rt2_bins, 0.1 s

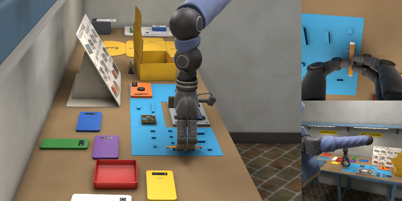R 702 -97 15, 0 1 -100, -27 96 1, 1, tips 0 -13 158, 15 10 160, -15 11 160. Base. Camera 514 1229 622, 20 -92 -33, -97 -22 3

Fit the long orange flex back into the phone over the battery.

0 128 127 131 128 128 130 255 128 128 128 128 128 128 128 128 128 128 128 128
